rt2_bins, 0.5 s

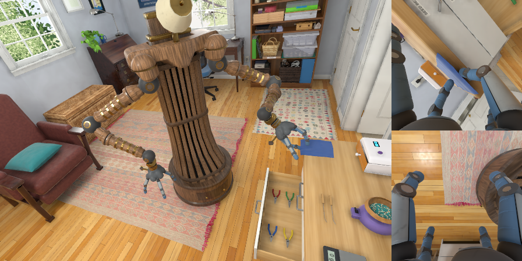R 291 -399 517, 0 0 -100, 0 100 0, 195, tips 0 -110 179, 109 0 179, 0 109 179, -109 0 179. L 696 429 786, 70 43 -57, -40 -41 -82, 26, tips 0 22 179, 146 0 158, 0 -23 179, -146 0 158. Camera 1330 -375 1632, -78 23 -58, 39 91 -16

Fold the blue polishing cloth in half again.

0 128 128 128 128 128 128 0 128 128 128 128 128 128 128 128 128 128 128 128 125 125 131 128 128 128 250 128 121 128 128 128 128 128 135 127 128 128 128
